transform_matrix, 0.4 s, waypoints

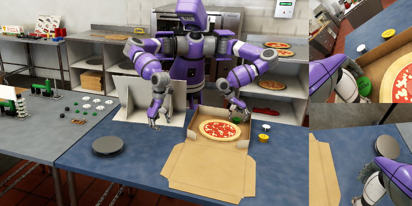R 585 -259 945, -7 50 -86, 24 -83 -50, 40, tips 15 19 124, 23 74 126, 6 75 125, -10 40 66. L 379 204 851, 0 0 -100, -30 -95 0, 61, tips 15 -9 125, 24 -84 126, 7 -84 125, -10 -40 64. Base. Camera 1721 -428 1570, -91 10 -41, 11 99 1
right matrix: 0.969 0.238 -0.072 0.585 0.241 -0.831 0.502 -0.259 0.060 -0.503 -0.862 0.945; gripper: 0.040; thumb: 0.015 0.019 0.124; index: 0.023 0.074 0.126; middle: 0.006 0.075 0.125; ring: -0.010 0.040 0.066
left matrix: 0.953 -0.301 0.000 0.379 -0.301 -0.953 -0.002 0.204 0.000 0.002 -1.000 0.851; gripper: 0.061; thumb: 0.015 -0.009 0.125; index: 0.024 -0.084 0.126; middle: 0.007 -0.084 0.125; ring: -0.010 -0.040 0.064
base: 0.000 0.000 0.000

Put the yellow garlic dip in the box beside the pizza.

right matrix: 0.969 0.238 -0.071 0.585 0.241 -0.831 0.502 -0.259 0.060 -0.503 -0.862 0.945; thumb: 0.015 0.018 0.124
left matrix: 0.969 -0.246 0.004 0.397 -0.246 -0.969 -0.003 0.211 0.005 0.002 -1.000 0.910; gripper: 0.060; middle: 0.007 -0.085 0.125; ring: -0.010 -0.040 0.066
